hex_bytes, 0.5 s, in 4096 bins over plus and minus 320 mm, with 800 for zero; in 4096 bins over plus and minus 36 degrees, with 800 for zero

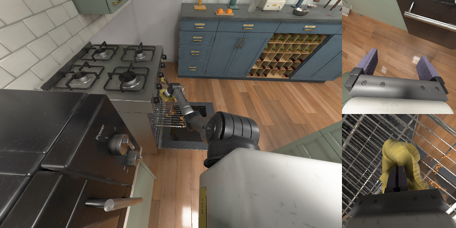R -43 731 748, -41 80 43, 72 -1 70, 3. L 47 439 -707, -46 79 -41, -18 37 91, 94. Base. Head -80 54. Camera 1307, 0 81 58, 100 0 0

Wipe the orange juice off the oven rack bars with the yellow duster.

7ED6C27F5A90790467FFF800800800800800800000800800800800800
